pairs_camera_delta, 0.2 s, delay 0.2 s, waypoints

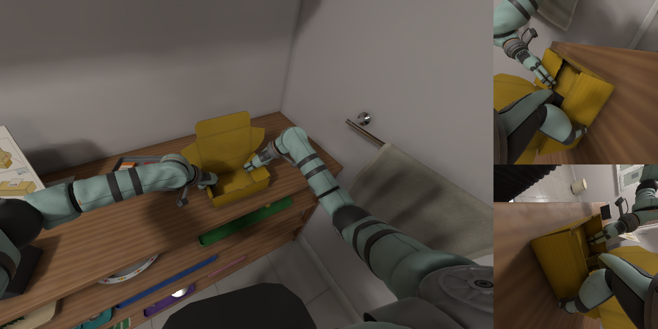R 34 9 708, -19 27 94, -90 33 -28, 49, tips 13 13 105, 18 77 105, 3 72 105. L -141 85 652, -22 46 86, -90 25 -36, 3, tips 13 -28 103, 18 -43 105, 4 -44 104. Base. Head -13 43. Camera 1420, 2 -68 -74

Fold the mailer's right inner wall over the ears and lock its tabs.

R: position x=+6 y=-1 z=+1 rotation rx=+3.4 ry=-4.8 rz=+4.6 grip=-5 thumb thumb_x=+0 thumb_y=+5 thumb_z=+0 index index_x=+0 index_y=+0 index_z=+0 middle middle_x=+0 middle_y=+1 middle_z=+0 | L: position x=+0 y=+0 z=+0 rotation rx=+0.3 ry=+0.0 rz=+0.3 grip=-3 thumb thumb_x=+3 thumb_y=-34 thumb_z=-18 index index_x=-3 index_y=+28 index_z=-19 middle middle_x=+0 middle_y=+12 middle_z=-6 | base forward=+0 left=+0 turn_left=+0.0
